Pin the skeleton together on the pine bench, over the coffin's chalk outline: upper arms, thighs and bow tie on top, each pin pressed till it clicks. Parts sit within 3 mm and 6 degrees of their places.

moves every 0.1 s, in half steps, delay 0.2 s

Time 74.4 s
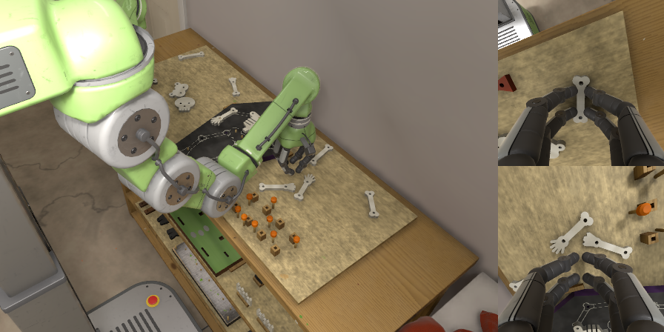C547 R532711448500600499406500465003t518490647i518509647m482509647r482490647e484670393 L419719551500600500473500596009t518512647i518487647m482487646r482512647e404669476

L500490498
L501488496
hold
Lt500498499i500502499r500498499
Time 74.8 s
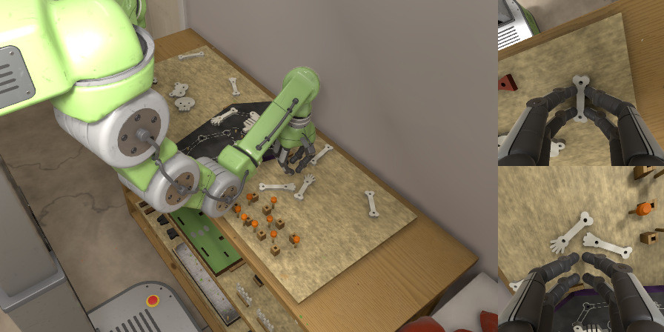C547 R532711448500600499406500465003t518490647i518509647m482510647r482490647e484670393 L419718551501600500472500596004t518509646i518490646m482489646r482510646e404668476

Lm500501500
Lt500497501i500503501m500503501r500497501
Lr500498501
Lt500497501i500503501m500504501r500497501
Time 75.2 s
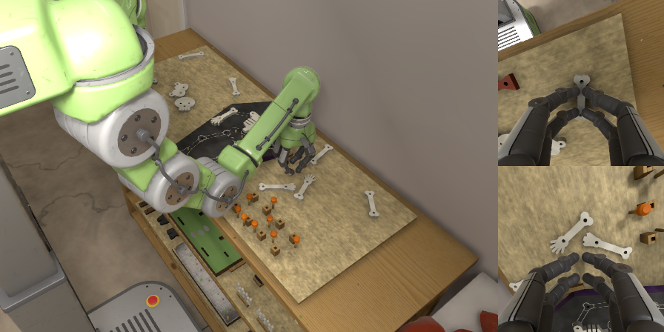C547 R532711448500600499406500465003t518490647i518509647m482510647r482490647e484670393 L419717551500600500473500596000t518507646i518492646m482491646r482508646e404668476

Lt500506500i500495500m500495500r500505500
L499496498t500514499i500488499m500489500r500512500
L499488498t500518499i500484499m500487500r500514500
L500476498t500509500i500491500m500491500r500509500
